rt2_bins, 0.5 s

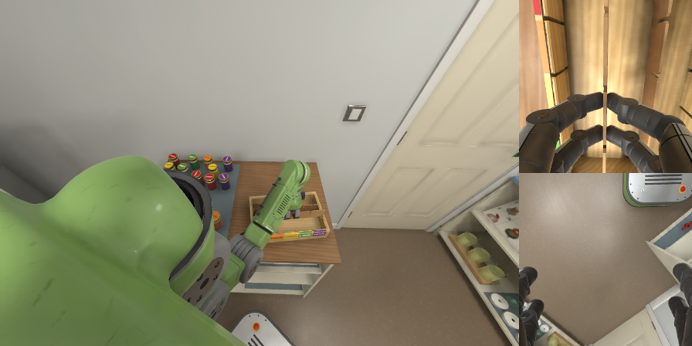R 379 -370 1065, 0 0 -100, 0 100 0, 126, tips 18 -74 147, 18 74 147, -18 74 147, -18 -74 147. L 488 238 964, 1 -4 -100, 69 72 -3, 0, tips 18 6 145, 18 -7 145, -18 -7 146, -18 6 145. Base. Head 42 47. Camera 92 53 1670, 51 46 -73, 67 -74 0

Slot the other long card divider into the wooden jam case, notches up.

0 128 128 128 128 128 128 0 128 128 128 128 128 128 128 128 128 128 128 128 126 129 123 131 131 128 254 128 129 129 128 128 128 128 128 128 128 128 128 128 128 128 128 128
